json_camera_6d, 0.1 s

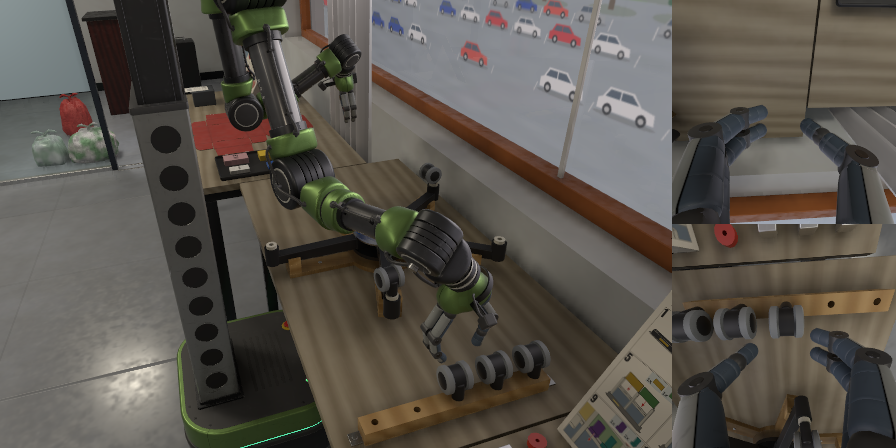R 208 205 850, 3 86 51, -94 20 -27, 57, tips 0 -38 145, 12 37 146, -12 37 146. L 38 -362 1651, 12 82 56, -22 -53 82, 36, tips 0 27 145, 12 -26 146, -12 -27 147. Base. Camera 740, -3 -86 -50
{"right": {"position": [0.208, 0.205, 0.850], "rotation": [0.335, 0.473, -0.815, -0.942, 0.197, -0.273], "gripper": 0.057, "thumb": [0.000, -0.038, 0.145], "index": [0.012, 0.037, 0.146], "middle": [-0.012, 0.037, 0.146]}, "left": {"position": [0.038, -0.362, 1.651], "rotation": [-0.969, 0.220, -0.113, -0.216, -0.533, 0.818], "gripper": 0.036, "thumb": [0.000, 0.027, 0.145], "index": [0.012, -0.026, 0.146], "middle": [-0.012, -0.027, 0.147]}, "base": [0.000, 0.000, 0.000]}

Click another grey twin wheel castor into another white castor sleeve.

{"right": {"position": [0.207, 0.216, 0.836], "rotation": [0.295, 0.474, -0.830, -0.955, 0.175, -0.240], "gripper": 0.058, "thumb": [0.000, -0.038, 0.145], "index": [0.012, 0.036, 0.146], "middle": [-0.012, 0.036, 0.147]}, "left": {"position": [0.038, -0.362, 1.651], "rotation": [-0.969, 0.220, -0.113, -0.216, -0.532, 0.819], "gripper": 0.036, "thumb": [0.000, 0.027, 0.145], "index": [0.012, -0.026, 0.146], "middle": [-0.012, -0.027, 0.147]}, "base": [0.000, 0.000, 0.000]}
